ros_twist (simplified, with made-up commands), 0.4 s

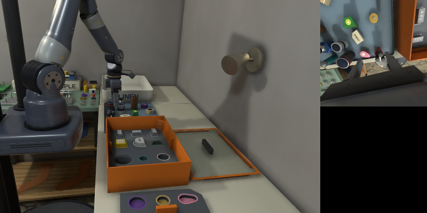R 317 233 127, 0 -1 -100, 12 -99 1, 67. Base. Camera 269 -869 533, 23 90 -36, 97 -22 7

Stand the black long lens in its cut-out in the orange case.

twist: {linear: {x: -0.030, y: 0.215, z: -0.013}, angular: {x: -0.01, y: 0.00, z: 0.11}}
gripper: {position: 0.067}
cmd_vel: {linear: {x: 0.000, y: 0.000}, angular: {z: 0.000}}
